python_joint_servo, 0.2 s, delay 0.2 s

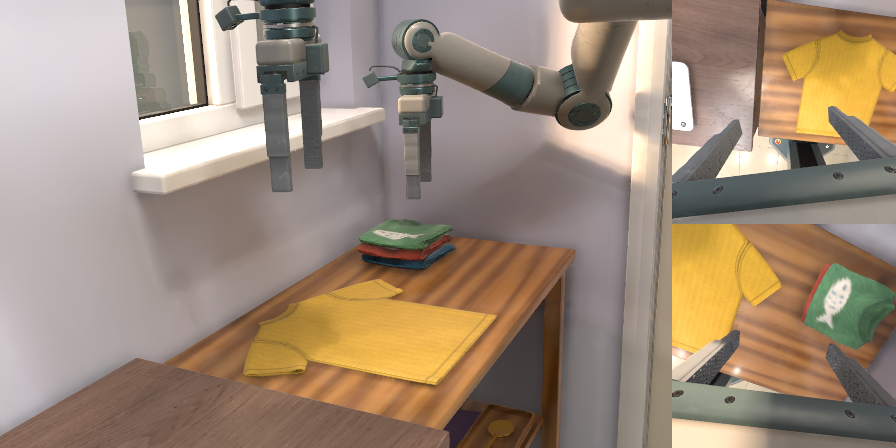R joints 17 30 -30 120 39 -116 29, 453 -240 970, 0 -1 -100, 25 -97 0, 128. L joints 71 49 -88 134 -108 89 -81, 425 212 1089, 0 0 -100, 26 -97 0, 128. Torso joints 945. Base. Camera -99 1024 1285, 48 -83 -27, -87 -49 -5
right.servo_j([0.299, 0.530, -0.518, 2.102, 0.673, -2.020, 0.508])
right.gripper.move(0.128)
left.servo_j([1.240, 0.863, -1.540, 2.339, -1.881, 1.560, -1.406])
left.gripper.move(0.128)
torso.move(0.945)
base.move(0.000, 0.000, 0.000)

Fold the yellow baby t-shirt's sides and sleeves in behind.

right.servo_j([0.335, 0.563, -0.552, 2.123, 0.726, -2.021, 0.560])
left.servo_j([1.241, 0.865, -1.542, 2.338, -1.882, 1.558, -1.408])
torso.move(0.934)
